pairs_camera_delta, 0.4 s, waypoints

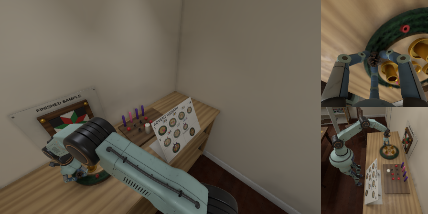R -461 383 690, -1 80 60, 48 -52 70, 29, tips 0 -22 146, 19 11 146, -21 12 146. Base. Camera 782, 0 -80 -60

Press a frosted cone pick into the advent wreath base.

position x=+0 y=+0 z=+0 rotation rx=+0.0 ry=+0.2 rz=+0.0 grip=-4 thumb thumb_x=+0 thumb_y=+0 thumb_z=+0 index index_x=+1 index_y=+0 index_z=+0 middle middle_x=+0 middle_y=+0 middle_z=+0 | base forward=+0 left=+0 turn_left=+0.0
